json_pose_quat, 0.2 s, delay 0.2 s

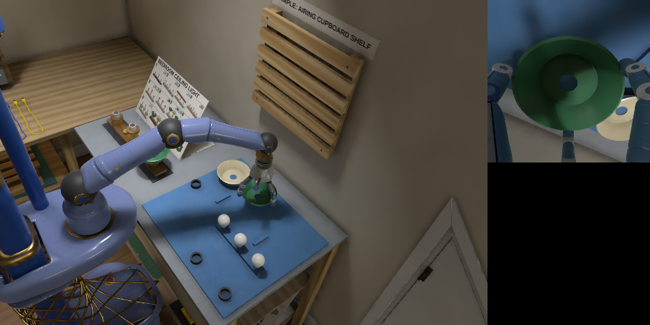R 642 -207 92, 0 0 -100, -13 99 0, 135, tips 0 -76 147, 65 37 147, -65 37 147. Base. Camera -50 -908 1200, 46 54 -70, 81 -58 8
{"arm": {"position": [0.642, -0.207, 0.092], "rotation": [0.001, -0.066, 0.998, 0.000], "gripper": 0.135, "thumb": [0.000, -0.076, 0.147], "index": [0.065, 0.037, 0.147], "middle": [-0.065, 0.037, 0.147]}, "base": [0.000, 0.000, 0.000]}

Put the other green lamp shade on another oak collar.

{"arm": {"position": [0.620, -0.151, 0.137], "rotation": [0.002, -0.086, 0.996, 0.000], "gripper": 0.120, "thumb": [0.000, -0.065, 0.150], "index": [0.049, 0.028, 0.151], "middle": [-0.049, 0.028, 0.151]}}
